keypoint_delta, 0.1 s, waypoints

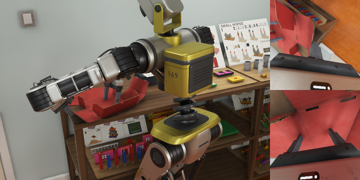R -160 701 1554, -20 97 -17, 65 0 -76, 90. L -337 664 1334, 27 88 39, -72 45 -53, 0. Base. Camera 718, -2 38 92, 100 4 0

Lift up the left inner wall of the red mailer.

R500512500500500500500500500 L532484522492504495499501500 B500500500
